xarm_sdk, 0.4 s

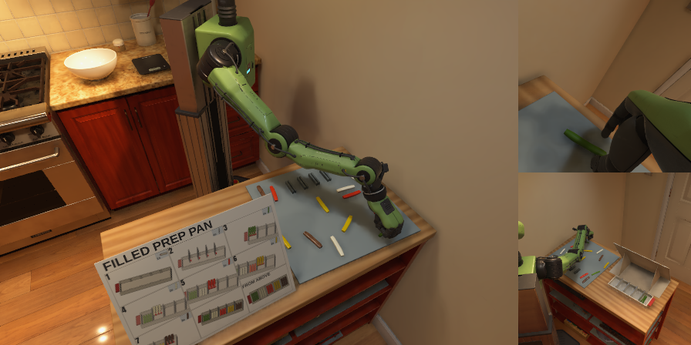R 716 -388 35, 3 7 -100, 80 -60 -1, 17, tips 15 25 124, 15 69 126, 6 44 74, -10 40 66. Base. Camera 539 -1039 830, -25 67 -69, 94 33 -1
arm.set_servo_cartesian([716.5, -387.6, 34.8, -179.3, -4.3, 53.4])
arm.set_gripper_position(148)
arm.move_thumb(15.2, 24.7, 124.4)
arm.move_index(15.3, 69.2, 125.7)
arm.move_middle(6.1, 43.6, 74.5)
arm.move_ring(-9.8, 39.8, 65.7)
base.move(0.0, 0.0, 0.0)

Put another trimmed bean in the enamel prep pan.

arm.set_servo_cartesian([715.6, -387.3, 22.0, -179.6, -4.7, 53.3])
arm.set_gripper_position(150)
arm.move_thumb(14.5, 24.6, 124.4)
arm.move_index(15.1, 69.0, 125.7)
arm.move_middle(6.0, 43.6, 74.5)
arm.move_ring(-9.8, 40.0, 65.3)
